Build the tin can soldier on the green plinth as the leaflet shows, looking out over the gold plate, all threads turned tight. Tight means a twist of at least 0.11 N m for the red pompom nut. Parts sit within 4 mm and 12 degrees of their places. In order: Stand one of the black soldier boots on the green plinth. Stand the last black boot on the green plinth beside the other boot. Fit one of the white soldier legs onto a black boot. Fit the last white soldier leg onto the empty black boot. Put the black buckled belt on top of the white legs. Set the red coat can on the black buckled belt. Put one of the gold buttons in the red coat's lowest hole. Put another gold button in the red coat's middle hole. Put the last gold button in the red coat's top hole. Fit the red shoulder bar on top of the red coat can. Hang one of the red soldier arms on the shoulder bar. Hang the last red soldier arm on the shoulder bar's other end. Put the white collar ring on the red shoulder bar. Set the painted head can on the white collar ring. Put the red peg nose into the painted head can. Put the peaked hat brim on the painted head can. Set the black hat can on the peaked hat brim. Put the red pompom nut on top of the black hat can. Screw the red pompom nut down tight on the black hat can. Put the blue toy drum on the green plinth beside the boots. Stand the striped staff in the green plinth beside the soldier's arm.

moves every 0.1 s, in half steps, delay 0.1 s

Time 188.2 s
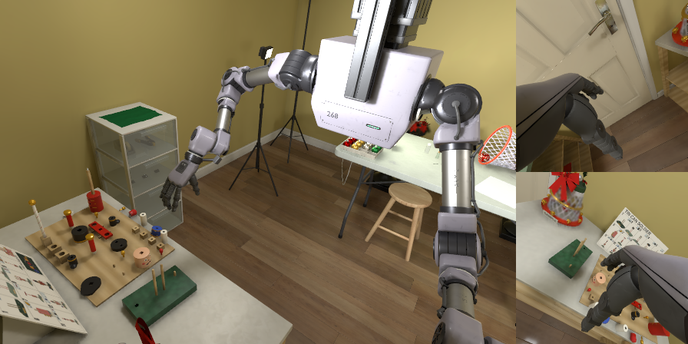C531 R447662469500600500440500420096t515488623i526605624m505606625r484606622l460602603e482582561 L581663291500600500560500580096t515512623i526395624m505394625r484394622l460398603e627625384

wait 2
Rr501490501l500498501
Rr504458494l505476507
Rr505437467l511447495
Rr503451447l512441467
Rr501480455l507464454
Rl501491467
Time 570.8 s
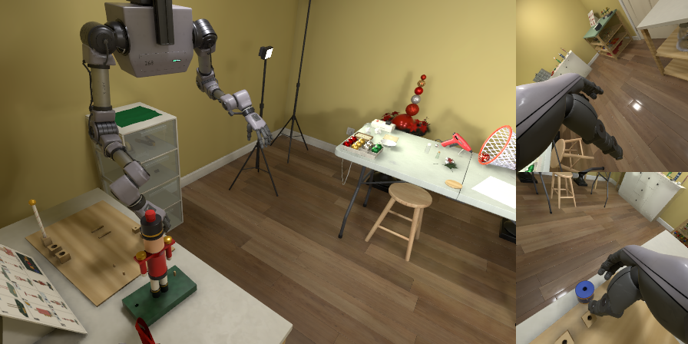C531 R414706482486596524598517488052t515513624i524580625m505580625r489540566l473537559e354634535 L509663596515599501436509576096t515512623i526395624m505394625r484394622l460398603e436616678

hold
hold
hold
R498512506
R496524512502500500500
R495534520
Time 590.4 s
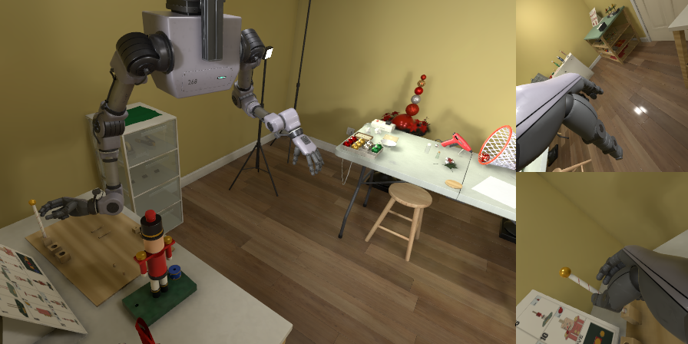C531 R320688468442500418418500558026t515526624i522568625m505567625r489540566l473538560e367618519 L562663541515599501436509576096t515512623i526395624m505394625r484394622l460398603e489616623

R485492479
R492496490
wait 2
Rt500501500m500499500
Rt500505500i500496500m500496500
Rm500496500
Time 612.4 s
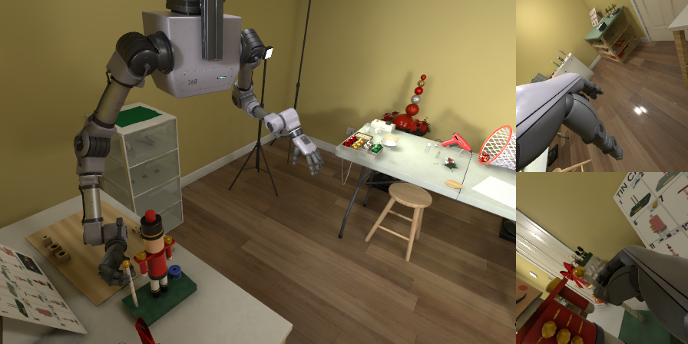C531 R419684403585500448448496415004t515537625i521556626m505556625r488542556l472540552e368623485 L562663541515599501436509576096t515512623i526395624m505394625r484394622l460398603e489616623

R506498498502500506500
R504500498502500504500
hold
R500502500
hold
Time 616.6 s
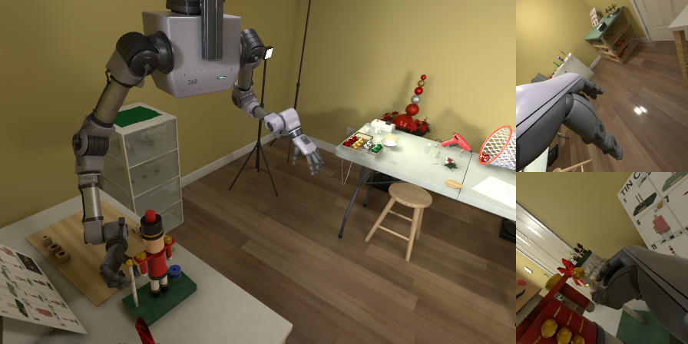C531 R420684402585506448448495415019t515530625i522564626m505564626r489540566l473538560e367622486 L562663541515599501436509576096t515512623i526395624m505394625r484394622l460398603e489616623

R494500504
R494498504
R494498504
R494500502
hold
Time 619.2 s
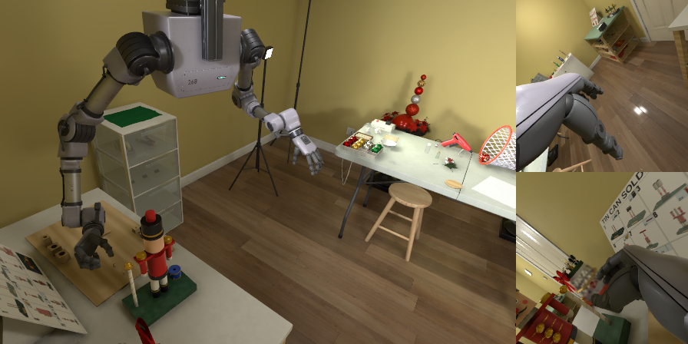C531 R395682416585506448448495415031t515524624i523570626m505570625r489540566l473538560e354613492 L562663541515599501436509576096t515512623i526395624m505394625r484394622l460398603e489616623

R500502500
hold
R500500500
hold
hold
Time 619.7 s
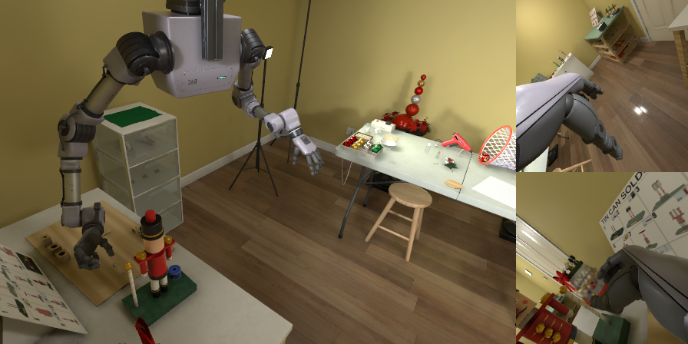C531 R395682417585506448448495415033t515523624i523571626m505571625r489540566l473538560e354613492 L562663541515599501436509576096t515512623i526395624m505394625r484394622l460398603e489616623

hold
hold
hold
hold
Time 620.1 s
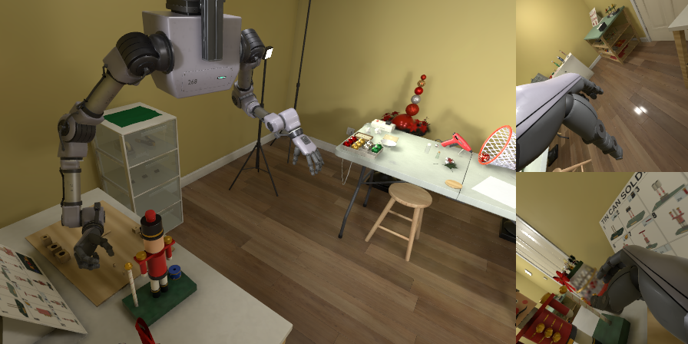C531 R395682417585506448448495415033t515523624i523571626m505571625r489540566l473538560e354613492 L562663541515599501436509576096t515512623i526395624m505394625r484394622l460398603e489616623

hold
hold
hold
hold
hold
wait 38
done
